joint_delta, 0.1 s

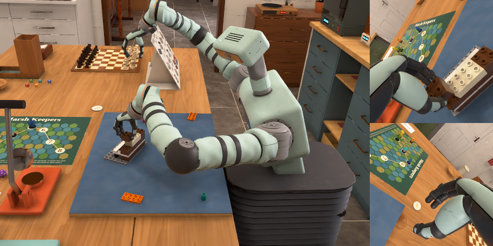R joints 126 79 -64 94 124 -119 92, 593 -268 309, -1 0 -100, 99 -17 0, 39, tips 13 13 105, 21 65 105, 5 65 105. L joints 108 56 -66 106 97 -86 76, 595 48 122, -1 -1 -100, -90 44 0, 26, tips 14 -19 104, 20 -58 105, 6 -58 105. Torso joints 93. Base. Camera 442 1098 775, -4 -87 -50, -100 3 3

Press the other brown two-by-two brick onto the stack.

R500500500500501499500499t500499500i500500500 L478498490499461510514486t502480494i499509498m499510497
